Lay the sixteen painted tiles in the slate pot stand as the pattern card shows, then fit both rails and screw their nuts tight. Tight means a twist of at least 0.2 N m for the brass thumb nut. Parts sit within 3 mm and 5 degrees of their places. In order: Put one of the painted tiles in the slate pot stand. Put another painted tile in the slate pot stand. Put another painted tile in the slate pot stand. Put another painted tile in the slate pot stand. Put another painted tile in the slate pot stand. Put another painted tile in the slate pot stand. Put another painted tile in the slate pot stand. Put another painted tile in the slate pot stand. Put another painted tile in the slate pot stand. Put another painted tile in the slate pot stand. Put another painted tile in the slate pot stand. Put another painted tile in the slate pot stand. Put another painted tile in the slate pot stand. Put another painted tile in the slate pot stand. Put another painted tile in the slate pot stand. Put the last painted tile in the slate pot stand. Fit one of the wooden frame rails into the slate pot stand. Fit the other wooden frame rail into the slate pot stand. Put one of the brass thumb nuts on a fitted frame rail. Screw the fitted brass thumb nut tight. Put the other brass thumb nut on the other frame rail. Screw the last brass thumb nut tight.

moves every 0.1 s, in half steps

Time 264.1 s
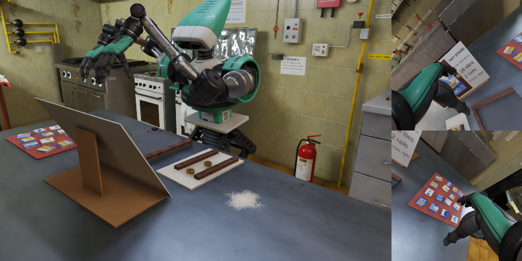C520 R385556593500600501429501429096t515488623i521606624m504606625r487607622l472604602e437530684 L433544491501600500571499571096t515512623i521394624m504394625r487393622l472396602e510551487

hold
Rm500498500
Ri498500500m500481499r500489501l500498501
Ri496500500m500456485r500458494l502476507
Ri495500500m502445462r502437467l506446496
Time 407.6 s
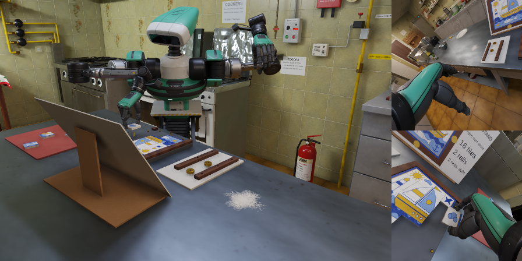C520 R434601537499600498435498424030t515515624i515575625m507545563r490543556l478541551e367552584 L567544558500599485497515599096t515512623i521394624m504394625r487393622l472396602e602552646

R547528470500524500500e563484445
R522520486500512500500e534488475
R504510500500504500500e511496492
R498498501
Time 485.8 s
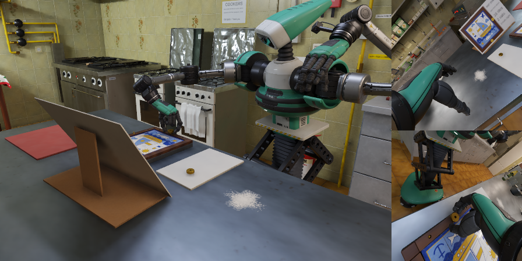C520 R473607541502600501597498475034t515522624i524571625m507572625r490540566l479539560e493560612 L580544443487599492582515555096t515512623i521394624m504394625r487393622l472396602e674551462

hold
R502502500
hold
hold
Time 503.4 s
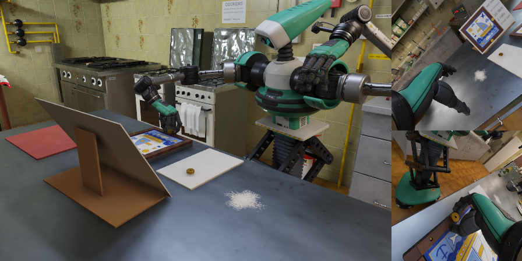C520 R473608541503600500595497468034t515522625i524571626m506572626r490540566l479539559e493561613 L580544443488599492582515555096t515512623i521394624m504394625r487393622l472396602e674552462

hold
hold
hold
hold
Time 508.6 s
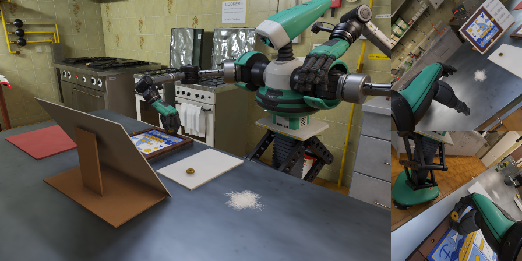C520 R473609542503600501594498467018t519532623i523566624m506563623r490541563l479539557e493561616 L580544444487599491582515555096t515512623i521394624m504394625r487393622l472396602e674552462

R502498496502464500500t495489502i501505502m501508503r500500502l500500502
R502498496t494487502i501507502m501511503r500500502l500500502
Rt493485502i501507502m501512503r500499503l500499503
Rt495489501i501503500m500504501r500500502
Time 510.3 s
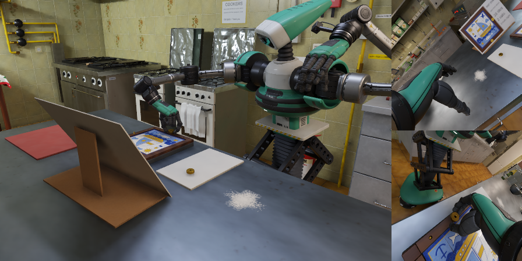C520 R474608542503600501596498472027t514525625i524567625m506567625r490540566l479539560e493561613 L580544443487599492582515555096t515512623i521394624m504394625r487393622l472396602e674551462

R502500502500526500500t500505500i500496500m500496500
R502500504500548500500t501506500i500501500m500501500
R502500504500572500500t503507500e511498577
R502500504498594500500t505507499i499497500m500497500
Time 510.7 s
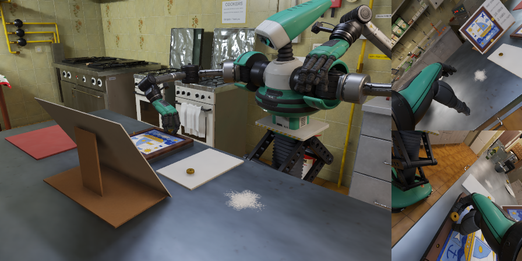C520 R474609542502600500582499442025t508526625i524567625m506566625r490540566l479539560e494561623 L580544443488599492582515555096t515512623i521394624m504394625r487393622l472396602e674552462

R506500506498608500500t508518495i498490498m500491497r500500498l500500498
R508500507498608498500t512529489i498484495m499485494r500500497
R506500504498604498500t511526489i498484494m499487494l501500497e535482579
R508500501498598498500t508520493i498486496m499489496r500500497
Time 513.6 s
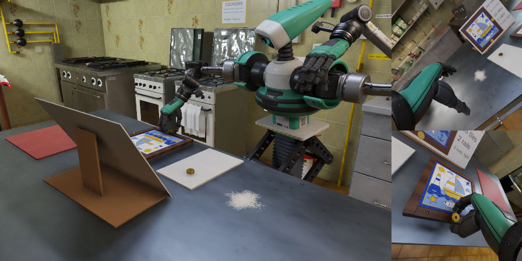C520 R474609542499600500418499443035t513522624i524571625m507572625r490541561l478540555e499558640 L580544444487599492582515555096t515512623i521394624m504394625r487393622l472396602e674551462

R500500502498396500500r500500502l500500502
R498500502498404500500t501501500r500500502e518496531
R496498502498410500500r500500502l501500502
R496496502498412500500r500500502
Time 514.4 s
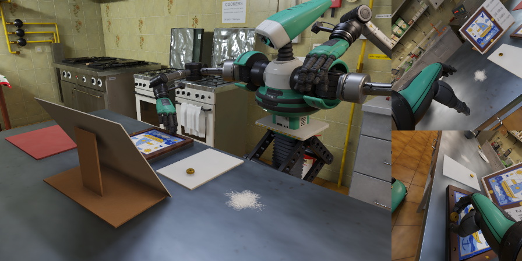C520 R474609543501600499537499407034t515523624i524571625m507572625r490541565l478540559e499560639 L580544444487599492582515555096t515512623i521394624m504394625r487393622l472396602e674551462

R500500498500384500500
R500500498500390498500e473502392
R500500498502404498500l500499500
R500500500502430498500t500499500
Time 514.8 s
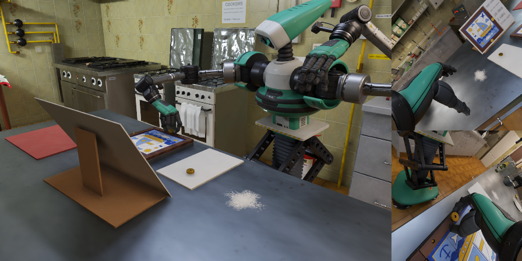C520 R474608542502600499594497467034t515523624i523571625m507572625r490541566l479539559e493561618 L580544443488599492582515555096t515512623i521394624m504394625r487393622l472396602e674552462

R500500500502464498500
hold
hold
hold
hold
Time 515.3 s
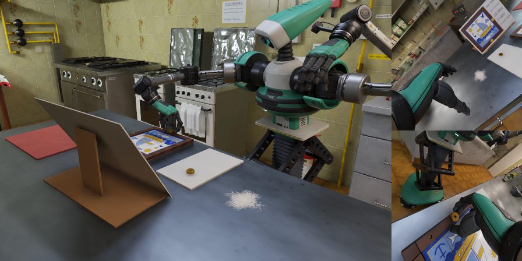C520 R474608542503600500597497476034t515522624i523571625m507572625r490541566l479539559e493561612 L580544444487599492582515555096t515512623i521394624m504394625r487393622l472396602e674552462

R504500500502504502500t500502500i500498500m500498500
R506500500502508502500t500507500i500493500m500493500
R504500502502514500500t500510500i500495500m500490500
R502500502500526500500t501505500i500495500m500495500
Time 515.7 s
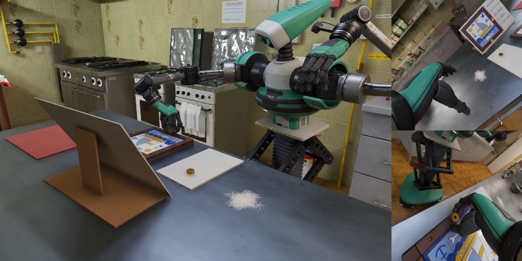C520 R474608542502600501596498471026t513524625i523566625m507566625r490541566l479539559e493561614 L580544443487599492582515555096t515512623i521394624m504394625r487393622l472396602e674552462

R502500504500548500500t502506500i500496500m500496500
R504500504500572500500t503503499i501500500m500499500e511498575
R504500506500594500500t506518495i499494498m499493497r500500499l500501499
R504500506500608500500t510532489i498487495m499487494r500500497l501500497
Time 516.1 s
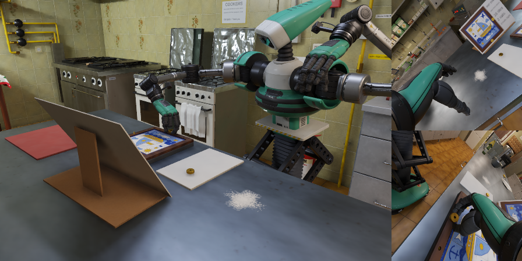C520 R474609542501600501570500429021t504527623i524564625m507562625r490541565l479539559e495561628 L580544443488599492582515555096t515512623i521394624m504394625r487393622l472396602e674552462

R508500507498612500500t514536486i497484494m499484493
R508500505498608502500t510529488m499486493r500500497l501501497e536482585
R508498503498600500500t510528489m499485494r500500497l501500497e530478562
R508498501498592500500t511525490i498485495l500500498
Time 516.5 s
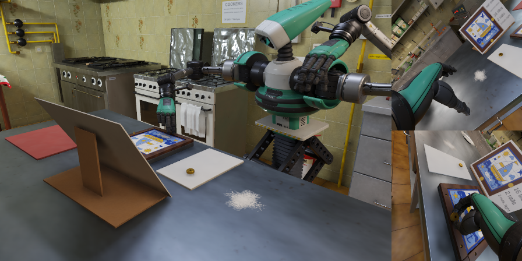C520 R474609542500600500499500400014t506534622i523563625m505562624r490541562l479540555e502558645 L580544443488599492582515555096t515512623i521394624m504394625r487393622l472396602e674552462

R508500499498590500500t510522492i498487496m500487494r500500497l500500498
R508500499498590500500t510519494i498489497m500489496l500500498
R510500499500590500500t510516495i498491497m500491496r500501497l500501498
R508500497500598502500t509513497i499492498m500492497l500501498
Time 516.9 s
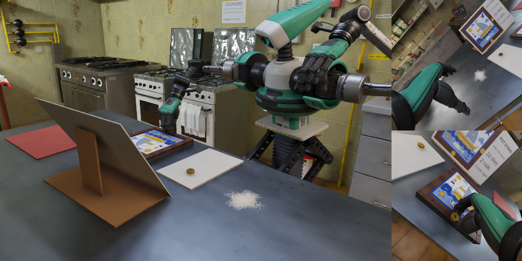C520 R474609543499600500437499422015t507534622i524564625m505562625r490541559l479540553e502557647 L580544444488599492582515555096t515512623i521394624m504394625r487393622l472396602e674552462

R506500494500608502500t508511498i499492498
R507500492500614500500t506511497r499501498l500501499
R505500492500616500500t506511497l500501499
R502500494502604502500t505510497i499493497m501493497e471504394
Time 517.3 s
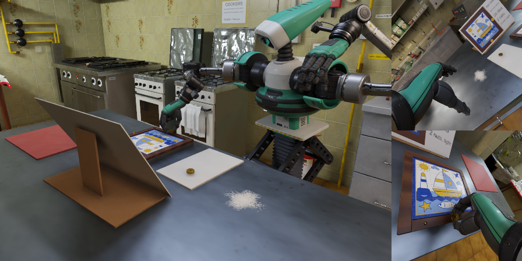C520 R474609542498600500400498494015t507532623i524563625m505562625r490542556l478541551e496559630 L580544444488599491582515555096t515512623i521394624m504394625r487393622l472396602e674552462

R502498494502588502500r500501499
R502498496502556502500t506512497i499493498m500492497
Rt506516495i498491497m499491496r500501500
R502498496500506500500t506519494i498489497m499489495
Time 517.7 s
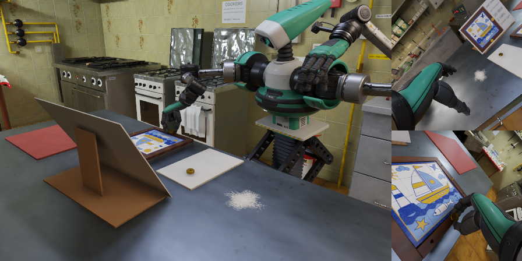C520 R474608542497600502407496536015t507532623i524563625m506562625r490543556l478541551e493560618 L580544444488599492582515555096t515512623i521394624m504394625r487393622l472396602e674552462

Ri498490497
R502498496500500500500i498489496m500488495
Rt506515496i498490497m500490496
R500498496500498500500t502506499i499496499m500496499
R500498496500494500500t500499500i500501500m499500500
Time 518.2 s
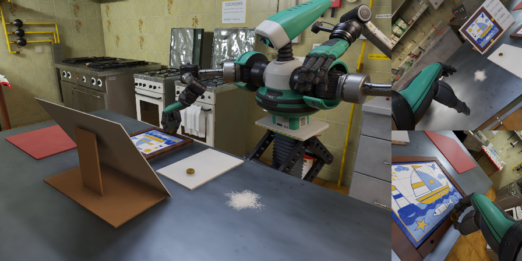C520 R474608542497600502407496537015t506533623i524563625m506562625r490543556l478541551e493560617 L580544444488599492582515555096t515512623i521394624m504394625r487393622l472396602e674552462

R502498496500486500500i500501500m500501500
R502498496500476500500t501499500i500502500m500502500
R500498498500456500500t501498500i500502500m500502500
R500498500500434500500t501495500i500504500m500504499e512488565
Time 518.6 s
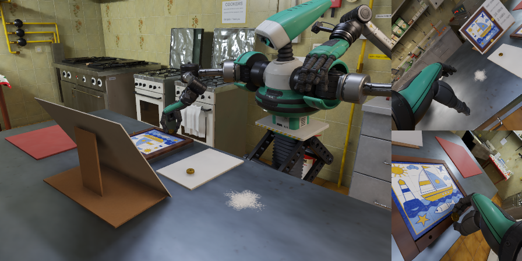C520 R474608542497600502402496518020t506530623i524566625m506566626r490543556l478541551e494560622 L580544443487599492582515555096t515512623i521394624m504394625r487393622l472396602e674552462

R502500502500420500500t505492501i500506500m500506499r500500503l501498503
R502498502500414498500t507493501i500504500r500499504l500498505
R500498502500412498500r500498507l500499504
R500500502498410500500t504498501l500499505
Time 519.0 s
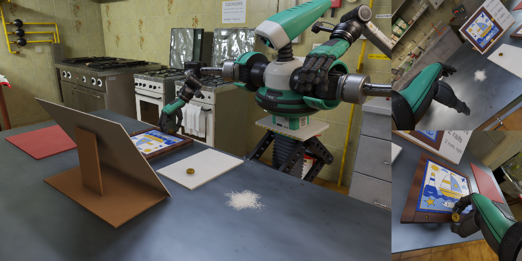C520 R474609542498600501410499457033t513523624i524571625m506571625r490542560l478540555e498558638 L580544443487599492582515555096t515512623i521394624m504394625r487393622l472396602e674552462

R500500502498410500500r500500503e530494560
R498498502498412498500r500500502l501500504
R498496502498414498500r500500502l501500502
R498500502498414500500m501500501
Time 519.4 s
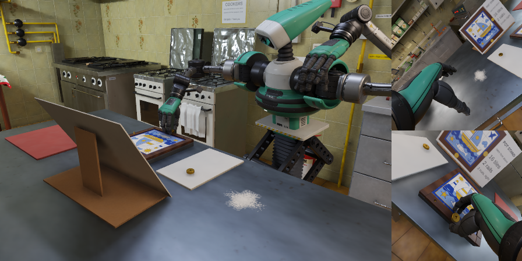C520 R475609542499600500448500415034t514522625i524571625m506572625r490541564l479539559e503558647 L580544444487599492582515555096t515512623i521394624m504394625r487393622l472396602e674552462

R496498502498418500500t501500500
R498500500500422498500r500499501
R498498500498448498500
R500498500498478498500
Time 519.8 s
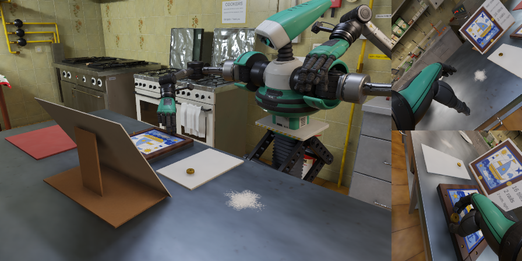C520 R474609542500600499506499400034t515522625i524571625m507572626r490540566l479539560e501559644 L580544443488599492582515555096t515512623i521394624m504394625r487393622l472396602e674552462

hold
R502500500
hold
hold
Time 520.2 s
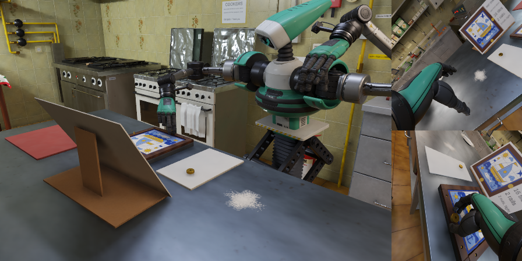C520 R474609542501600499508499400034t515522625i524571625m507572626r490540566l479539560e501560644 L580544443487599492582515555096t515512623i521394624m504394625r487393622l472396602e674552462

R498502500500502500500t500502500i500499500m500497500
R498502500500506500500t500508500i500493500m500492500
R498502502500508500500t500510500i500491500m500491500
R500502502500510500500t501511498i499495499m499495498r500500499l500500499
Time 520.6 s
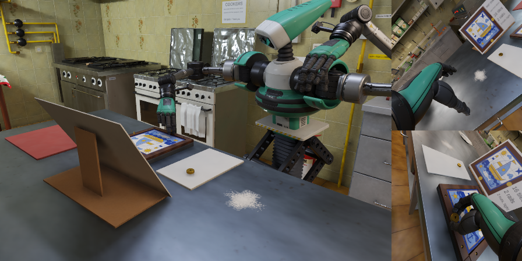C520 R474609542501600499504499400022t515528625i524565626m507564626r490540566l479539560e501560645 L580544443487599492582515555096t515512623i521394624m504394625r487393622l472396602e674552462

R500502500500526500500t502524492i498489497m499490495r500500497l500500498
R500502500500546500500t504536483i497484494m499483491l501500497e509488517
R502500500500566500500t505537482i497483494m499482492r500500497
R502500498500580500500t505537482i497483493m499481491r500500497l501501497
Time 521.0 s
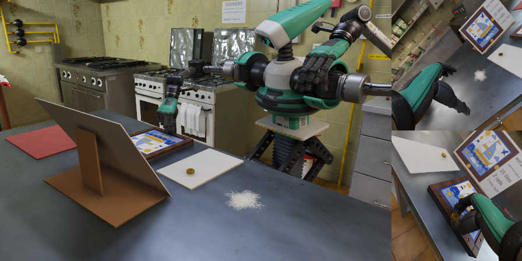C520 R474609543500600499466499406016t515532624i524563625m505564625r490540563l479539557e503558648 L580544444487599492582515555096t515512623i521394624m504394625r487393622l472396602e674552462

R502500496502588500500t505535483i497482494r500500497
R500500496502594500500r500500497l500500498e484510473
R500498496500590502500r500500497l500500498
R498498498500580502500
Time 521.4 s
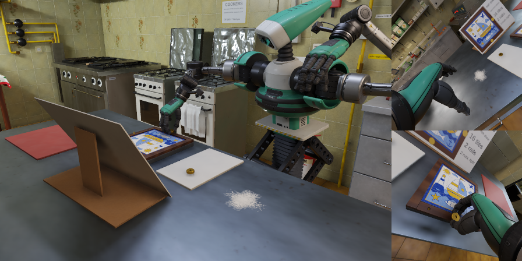C520 R474609542498600499415498447016t515532624i523563625m505563624r490540559l479539554e501559643 L580544444488599492582515555096t515512623i521394624m504394625r487393622l472396602e674552462

R498500500500556502500t504535483i498483493m500482492r500501498l500501498
R498498500502526502500t503534484m500484493r500501498
R498498500502508500500t502533485i498484494
Ri497485495r500501499l500501499
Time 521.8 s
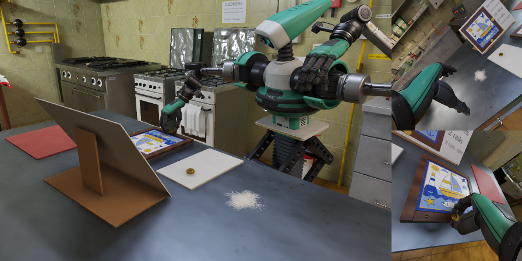C520 R474609542497600500407498464016t515531624i524562625m505563625r490541557l479540552e498560638 L580544443487599492582515555096t515512623i521394624m504394625r487393622l472396602e674552462

Rt502531486i497486495m500485493
R498500500500512500500t502530487r499501499l500501499
R498500498500532500500i498486495m501486494r499501499
R498500498502546500500r499501499
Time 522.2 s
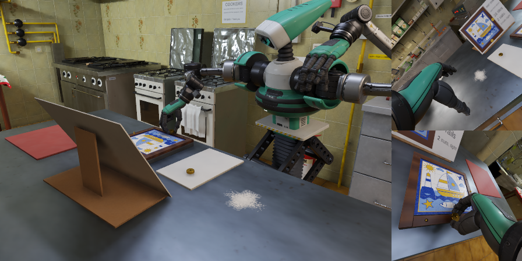C520 R474609542497600500402497478017t514531624i524562625m506563625r490542556l478542551e497560635 L580544444487599492582515555096t515512623i521394624m504394625r487393622l472396602e674552462

R498500498502550500500t503529487i498487495r500501499e483498449
R498500498500554498500
R500500500500560498500t504529488i497489496r500501500
R500500500502550500500t505530488
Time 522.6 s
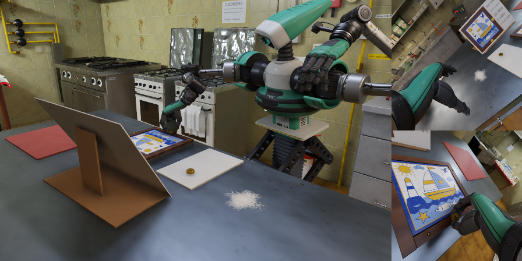C520 R474609542497600500401497514017t512531624i525561625m507563625r490543556l478542551e494561624 L580544443487599492582515555096t515512623i521394624m504394625r487393622l472396602e674552462

R500500500502526500500t507531487i497488496m498485493
hold
hold
Rt510531487i497488495m500484493
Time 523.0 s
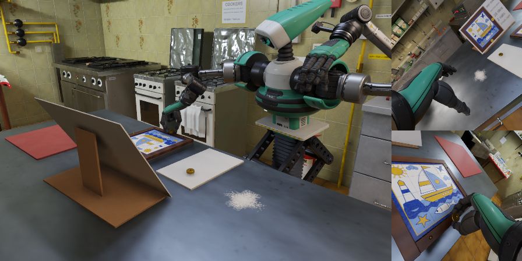C520 R474609542497600502403497525016t510531623i524561625m505564625r490543556l478542551e494561620 L580544443487599492582515555096t515512623i521394624m504394625r487393622l472396602e674552462

hold
Rt508524491i498490496m500488495
R500498502500498500500t502508498i500496499m499496499
R500496500500494500500t500499500i501500500m499500500
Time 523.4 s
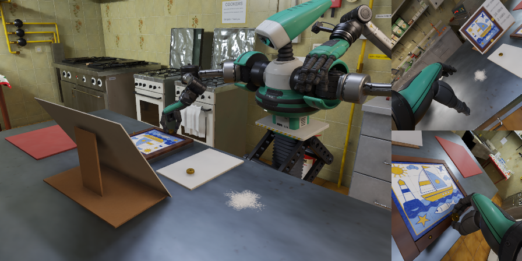C520 R474609542497600502403497524017t511531624i524562625m506564625r490543556l478542551e494561621 L580544443487599492582515555096t515512623i521394624m504394625r487393622l472396602e674552462

R500496500500486500500i500501500m499501500
R500498502500476500500t499499500i500502500m500502500
R500498502498452500500t499499500i500502500m500503500
R500498502498430500500t500494500i500506500m500506500r500499501l500499501e517490569
